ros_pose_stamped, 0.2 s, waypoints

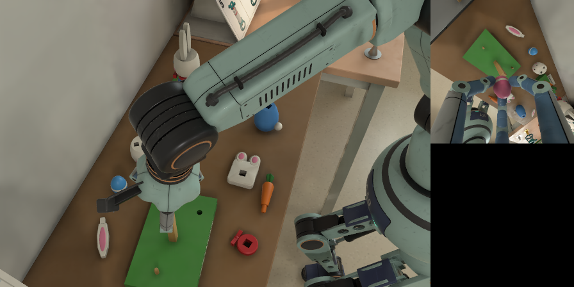R 497 152 209, 13 -22 -97, -1 -97 22, 27, tips 0 -22 146, 18 10 146, -19 11 146. Base. Camera 434 507 807, -3 -61 -79, -100 5 0
pose: {position: {x: 0.4968, y: 0.1523, z: 0.2090}, orientation: {x: 0.992, y: 0.000, z: 0.064, w: 0.112}}
gripper: {position: 0.0273}
thumb: {thumb_x: 0.0000, thumb_y: -0.0221, thumb_z: 0.1461}
index: {index_x: 0.0182, index_y: 0.0105, index_z: 0.1456}
middle: {middle_x: -0.0190, middle_y: 0.0108, middle_z: 0.1459}
base: {forward: 0.0000, left: 0.0000, turn_left: 0.000}

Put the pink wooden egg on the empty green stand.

pose: {position: {x: 0.5167, y: 0.1855, z: 0.1725}, orientation: {x: 0.991, y: 0.008, z: 0.069, w: 0.112}}
gripper: {position: 0.0128}
thumb: {thumb_x: 0.0000, thumb_y: -0.0096, thumb_z: 0.1408}
index: {index_x: 0.0036, index_y: 0.0019, index_z: 0.1377}
middle: {middle_x: -0.0040, middle_y: 0.0022, middle_z: 0.1379}
base: {forward: -0.0003, left: -0.0001, turn_left: 0.000}
